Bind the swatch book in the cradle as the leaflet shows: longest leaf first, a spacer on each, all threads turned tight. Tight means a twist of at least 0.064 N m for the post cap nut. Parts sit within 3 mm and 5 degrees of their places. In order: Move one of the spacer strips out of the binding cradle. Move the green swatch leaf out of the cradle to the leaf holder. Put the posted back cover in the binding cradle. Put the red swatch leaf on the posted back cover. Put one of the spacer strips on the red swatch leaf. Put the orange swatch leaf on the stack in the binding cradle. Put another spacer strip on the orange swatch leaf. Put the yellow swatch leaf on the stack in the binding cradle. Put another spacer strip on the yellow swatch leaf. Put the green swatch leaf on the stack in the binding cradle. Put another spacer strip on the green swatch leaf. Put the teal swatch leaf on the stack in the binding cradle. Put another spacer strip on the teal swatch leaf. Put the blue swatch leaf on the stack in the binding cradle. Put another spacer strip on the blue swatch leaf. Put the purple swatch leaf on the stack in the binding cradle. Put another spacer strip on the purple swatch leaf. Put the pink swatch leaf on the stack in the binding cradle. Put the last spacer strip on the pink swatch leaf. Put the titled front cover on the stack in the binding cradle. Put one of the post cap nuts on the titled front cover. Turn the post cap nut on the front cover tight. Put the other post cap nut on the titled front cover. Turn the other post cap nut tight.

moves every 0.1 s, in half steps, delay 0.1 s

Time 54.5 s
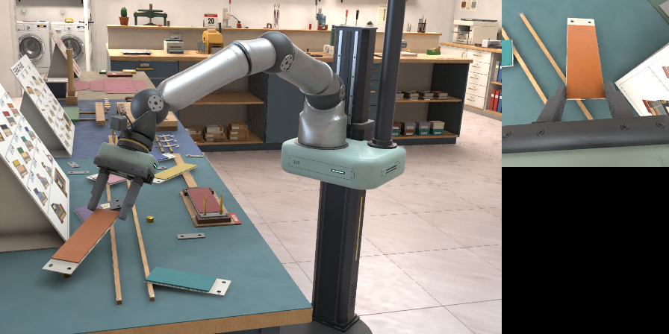C516 R435601506472580447405485527054e515530598

R500506494514504497500
R499504499508500497500
hold
R499500501500500500500
hold
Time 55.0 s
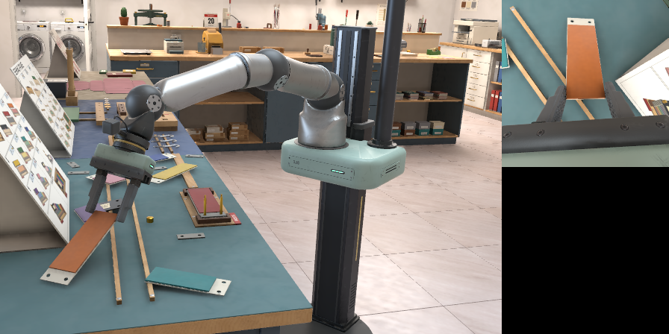C516 R435602505473585455405486529054e513540596

R501500499
R500496503504500498500
R503490508508500497500
R505490513507498498500
R502494513504498498500
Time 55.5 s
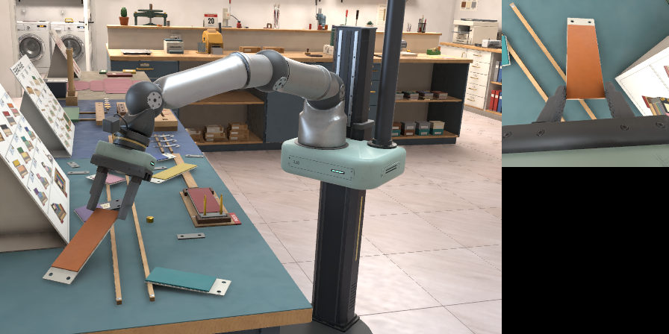C516 R435601506474587458405485528054e513541596

R502496513503496497500
R500498517504496498500
R499496521504494498500
R498492523504492498500
R495492528504490498500
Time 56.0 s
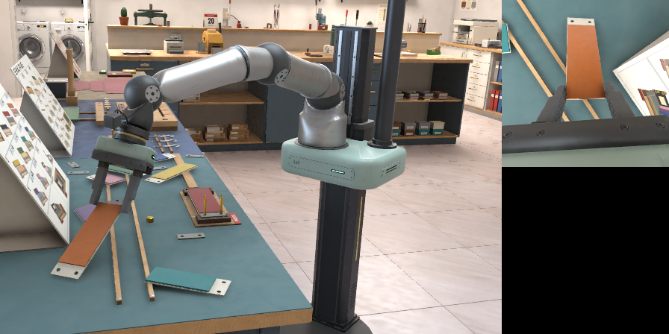C516 R436599511477589460404486523054e513537597

R495492528504488498500
R494492530504488498500
R490496531506488500500
R491494533506486500500
R492494531504486498500
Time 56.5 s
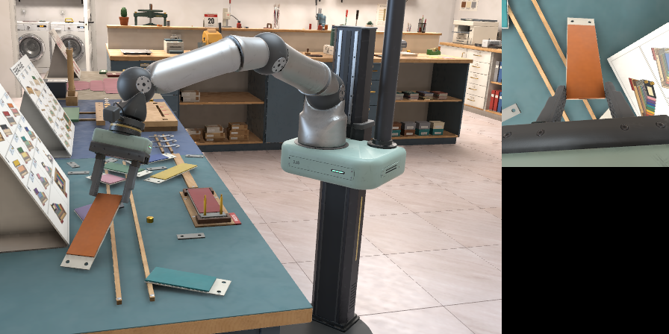C516 R434597519482591462402486512054e512531600

R490494531504486498500
R487496531504486498500
R488498530503488500500
R490498531503488500500
R492496531
